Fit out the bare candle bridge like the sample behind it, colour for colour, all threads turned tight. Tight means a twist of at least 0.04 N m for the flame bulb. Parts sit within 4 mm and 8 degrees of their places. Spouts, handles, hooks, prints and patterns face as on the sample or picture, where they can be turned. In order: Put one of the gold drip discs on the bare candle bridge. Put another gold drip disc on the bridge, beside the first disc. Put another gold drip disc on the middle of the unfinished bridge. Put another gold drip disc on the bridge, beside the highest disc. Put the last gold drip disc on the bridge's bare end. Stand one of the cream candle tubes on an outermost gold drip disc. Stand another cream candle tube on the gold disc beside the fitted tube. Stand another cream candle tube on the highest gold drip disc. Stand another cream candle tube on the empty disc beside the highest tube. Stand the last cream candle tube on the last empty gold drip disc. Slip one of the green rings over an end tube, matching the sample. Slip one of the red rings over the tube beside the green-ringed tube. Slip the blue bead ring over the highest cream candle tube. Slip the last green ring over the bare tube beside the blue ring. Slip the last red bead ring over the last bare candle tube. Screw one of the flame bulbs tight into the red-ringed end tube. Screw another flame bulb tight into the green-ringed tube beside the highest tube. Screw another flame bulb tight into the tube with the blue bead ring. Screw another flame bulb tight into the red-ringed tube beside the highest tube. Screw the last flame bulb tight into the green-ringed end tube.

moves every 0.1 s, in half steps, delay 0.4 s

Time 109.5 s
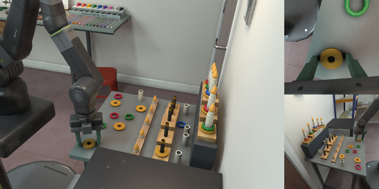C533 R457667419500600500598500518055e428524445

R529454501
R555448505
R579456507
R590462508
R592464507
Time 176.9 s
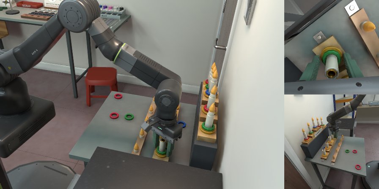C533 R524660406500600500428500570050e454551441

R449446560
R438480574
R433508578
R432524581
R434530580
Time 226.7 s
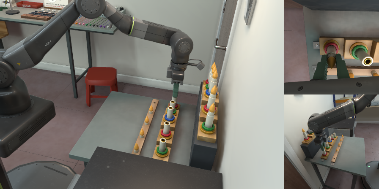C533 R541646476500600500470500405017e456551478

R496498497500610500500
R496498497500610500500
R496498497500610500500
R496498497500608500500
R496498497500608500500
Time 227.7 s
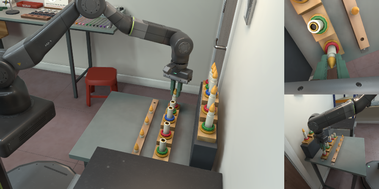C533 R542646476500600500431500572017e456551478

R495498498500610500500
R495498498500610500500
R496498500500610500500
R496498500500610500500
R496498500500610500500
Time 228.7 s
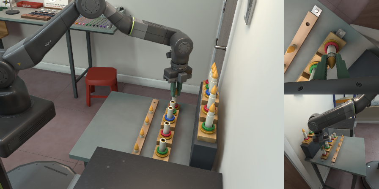C533 R542646476500600500597500525017e456551478

R497498499502610499500
R497498499500610500500
R497498499500586500500
R497498499502540499500
R497498499500510500500
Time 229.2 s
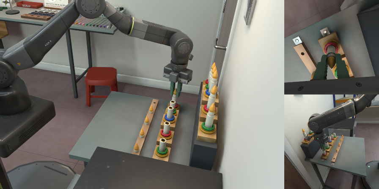C533 R541646476500600500578500437017e456551478

hold
hold
R497498499502500499510
hold
hold
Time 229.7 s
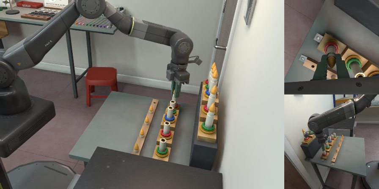C533 R541646476500600500539500408017e456551478

hold
hold
hold
R498498501500474500500
R498498501499430498500
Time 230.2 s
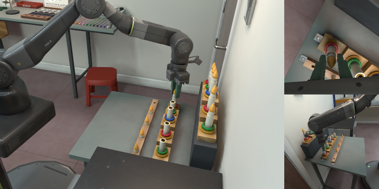C533 R541647476500600500539500408027e456551478

R497498499499400498500
R497498499500392500500
R497498499500390500500
R497498499500390500500
R497496499500390500500
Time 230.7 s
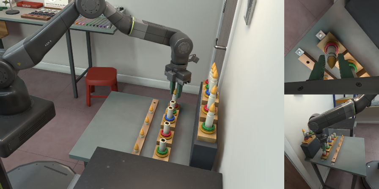C533 R541647476500600500568500427027e456551478

R500498500500390500500
R500498500499390498500
R497498499499390498500
R496498500500390500500
R497498499500390500500
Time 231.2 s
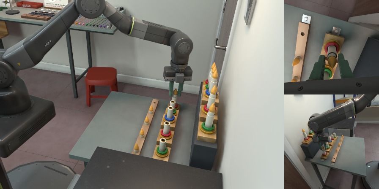C533 R541646476500600500595500531027e456551478

R497498499500414500500
R497498499500458500500
hold
hold
R498498501500500500488
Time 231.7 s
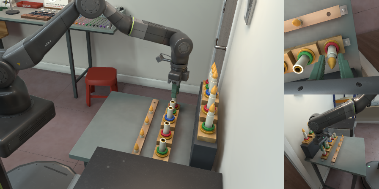C533 R541646476500600500528500596027e456551478

hold
hold
hold
R497498499500508500500
R497498499500548500496
R497498499500588500500
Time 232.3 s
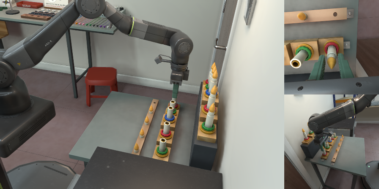C533 R541646476500600500523500597019e456551478

R497498499500606500500
R499498498500612500500
R497498499500614500500
R496500497500612500500
R496500497500612500500
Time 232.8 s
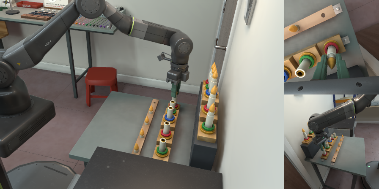C533 R541646476500600500570500572018e456551478

R496500497500614500500
R496500497500614500500
R496500497500614500500
R497500499500614500500
R497500499500606500500
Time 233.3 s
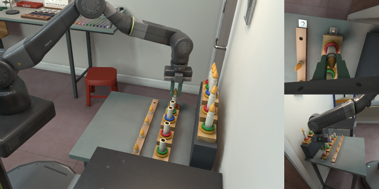C533 R542646476500600500597500476018e456551478

R497500499500566500500
R497500499500526500500
hold
hold
R497498499500500500513
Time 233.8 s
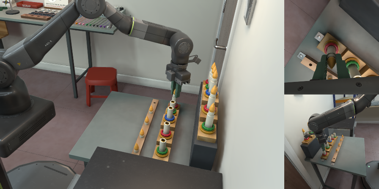C533 R541646476500600500544500410017e456551478

hold
hold
hold
hold
hold
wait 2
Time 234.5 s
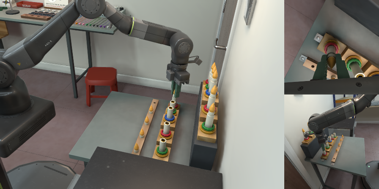C533 R541647476500600500539500408027e456551478

R497474499500460500500
R497448499500420500500
R492434497499400498500
R484436494500394500500
R468452489500392500500
R451476481500392500500
R443502478500392500500
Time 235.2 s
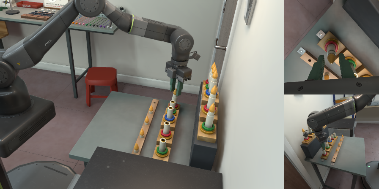C533 R541639475500600500571500430030e453547477

R443522478500392500500
R446534479500392500500
R448538480500392500500
R449544482498390501500
R455546484498392501500
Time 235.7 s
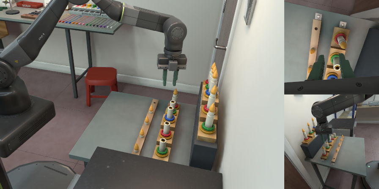C533 R530633471501600500597499524030e444536474

R465548488500400500500
R476544492500414500500
R487528495500448500500
R496508500500482500500
hold
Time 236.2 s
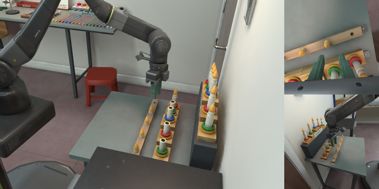C533 R518645466500600500530500595030e441534472

hold
hold
hold
R497530499
R500562500
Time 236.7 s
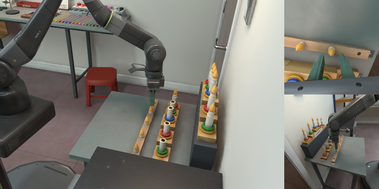C533 R516650466500600500498500600030e442534472

R500562500
R498540501
R497518499
hold
hold
hold
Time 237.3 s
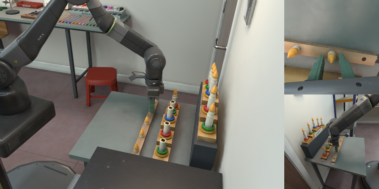C533 R516661466500600500499500600030e448540473

R498500501500500500485
hold
hold
hold
hold
R497498499500500500497
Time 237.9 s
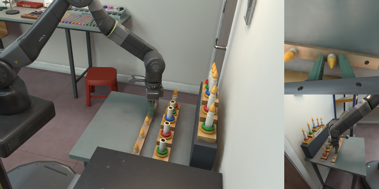C533 R516663466500600500499500600030e448541473

R497488499500480500500
R497472499499444498500
R500460500499418498500
R500454500500406500500
R502452499500400500500
R505452497500400500500
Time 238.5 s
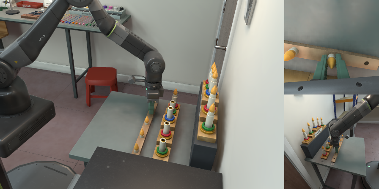C533 R516661466500600500487500599017e447539473

R511456495500400500500
R519460493500398500500
R524462491500398500500
R530468488499400498500
R534474488499400498500
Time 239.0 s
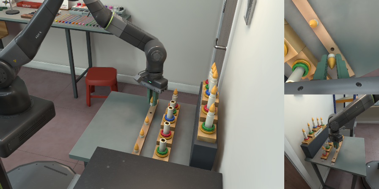C533 R517650465500600500419500559017e443535472

R538478486500398500500
R540482486500398500500
R539484484499400498500
R538488486499402498500
R536494487500406500500
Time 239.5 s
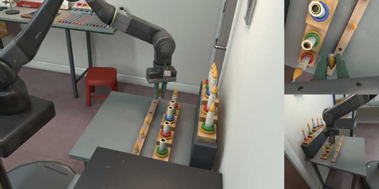C533 R524641463500600500405500468017e444536471

R526498490500430500500
R511498495499468498500
hold
hold
hold
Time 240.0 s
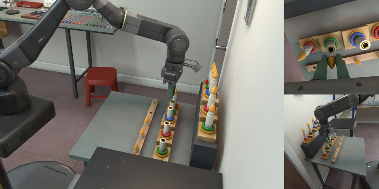C533 R535638459500600500470500405017e450543469

R498502501
R498508501
R497510499
R497508499
R497508499
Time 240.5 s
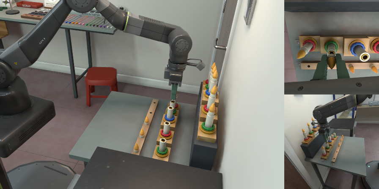C533 R537638458500600500484500401017e451544469

R498508501
hold
hold
R496502502502544499500
R496502502502592499500
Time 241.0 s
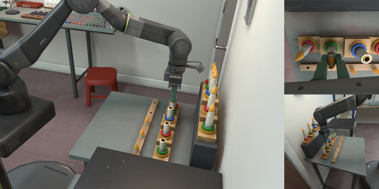C533 R537641458500600500483500401017e452545469

R498502501500610500500
R498502501500610500500
R498502501502610499500
R498502501502612499500
R498502501500612500500
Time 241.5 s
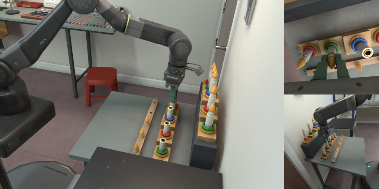C533 R537641458500600500452500412017e452545469

R498502501500610500500
R498502501502610499500
R498502501502612499500
R498502501500612500500
R498502501500610500500
